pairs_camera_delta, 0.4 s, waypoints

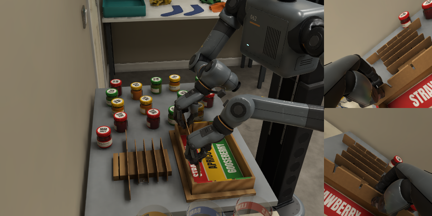R 86 60 1178, -1 88 47, -99 6 -13, 0, tips 17 39 123, 24 53 124, 6 53 123, -13 42 56. L 112 159 1014, -2 84 54, 99 -5 11, 0, tips 18 -40 123, 24 -54 124, 6 -54 125, -14 -42 56. Camera 793, 0 -85 -53

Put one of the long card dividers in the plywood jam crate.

R: position x=+106 y=-7 z=+15 rotation rx=+0.4 ry=+0.2 rz=-0.2 thumb thumb_x=+3 thumb_y=+24 thumb_z=-11 index index_x=-1 index_y=-12 index_z=-5 middle middle_x=+0 middle_y=-11 middle_z=-6 ring ring_x=+0 ring_y=+0 ring_z=+0 | L: position x=+108 y=-5 z=+11 rotation rx=+0.0 ry=+0.1 rz=-0.4 thumb thumb_x=+4 thumb_y=-24 thumb_z=-11 index index_x=-1 index_y=+14 index_z=-6 middle middle_x=+0 middle_y=+14 middle_z=-8 ring ring_x=+0 ring_y=+0 ring_z=+0
